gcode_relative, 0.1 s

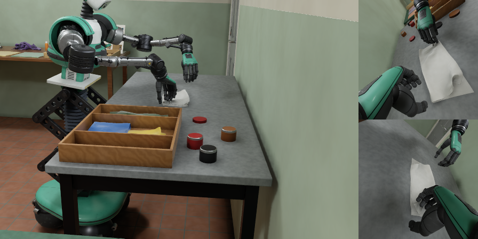R 461 -157 872, 1 0 -100, 31 95 1, 47, tips 15 18 125, 21 83 125, 4 76 125, -13 76 122, -28 77 109. L 549 105 921, 1 -1 -100, -30 95 -2, 42, tips 15 -18 124, 21 -75 125, 4 -76 125, -13 -76 122, -27 -78 109. Base. Camera 685 -1802 1325, -8 95 -32, 99 10 3

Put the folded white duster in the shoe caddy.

T1 G91 G1 X0.0 Y0.0 Z0.0 A0.0 B0.0 C0.0 S48.5
T1 M100 (index) 0.0 3.7 0.3
T2 G91 G1 X0.0 Y0.0 Z0.0 A0.0 B0.0 C0.0 S42.4
